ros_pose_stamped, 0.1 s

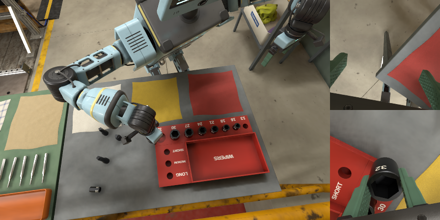R 444 -392 90, -1 1 -100, -97 -26 0, 40. L 478 223 202, 0 0 -100, 0 -100 0, 110. Base. Camera 655 -416 775, -37 18 -91, 55 84 -6
right_pose: {position: {x: 0.4437, y: -0.3918, z: 0.0900}, orientation: {x: -0.793, y: 0.609, z: 0.006, w: 0.003}}
right_gripper: {position: 0.0405}
left_pose: {position: {x: 0.4776, y: 0.2225, z: 0.2016}, orientation: {x: -1.000, y: 0.000, z: 0.000, w: 0.000}}
left_gripper: {position: 0.1100}
base: {forward: 0.0000, left: 0.0000, turn_left: 0.000}

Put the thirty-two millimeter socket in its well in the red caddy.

right_pose: {position: {x: 0.4503, y: -0.3686, z: 0.0890}, orientation: {x: -0.806, y: 0.592, z: 0.007, w: 0.007}}
right_gripper: {position: 0.0360}
left_pose: {position: {x: 0.4774, y: 0.2225, z: 0.2017}, orientation: {x: -1.000, y: 0.000, z: 0.000, w: 0.000}}
base: {forward: -0.0001, left: 0.0000, turn_left: 0.000}
